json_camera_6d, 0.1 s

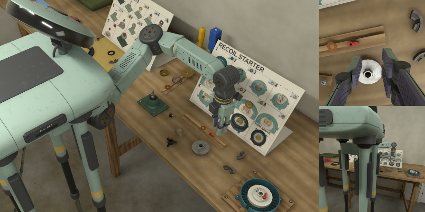R 226 78 1399, 1 71 71, 48 62 -62, 30. Base. Camera 1163, 0 -70 -71
{"arm": {"position": [0.226, 0.078, 1.399], "rotation": [0.875, -0.347, 0.338, 0.485, 0.618, -0.619], "gripper": 0.030}, "base": [0.000, 0.000, 0.000]}

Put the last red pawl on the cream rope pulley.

{"arm": {"position": [0.209, 0.074, 1.440], "rotation": [0.794, -0.430, 0.430, 0.609, 0.563, -0.559], "gripper": 0.030}, "base": [0.000, 0.000, 0.000]}
